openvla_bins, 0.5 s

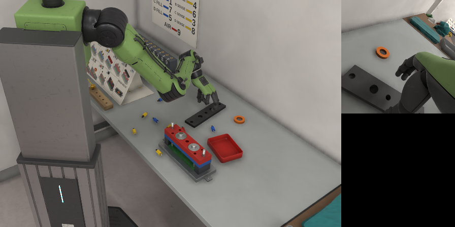R 164 -43 1769, 1 81 59, 71 41 -57, 71, tips 15 4 124, 24 90 126, 7 90 125, -10 40 66. Base. Camera 1085, 2 -80 -60

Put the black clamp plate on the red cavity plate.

128 134 132 128 128 128 190 128 128 128 128 128 128 128 128 128 128 128 128 128 128 128
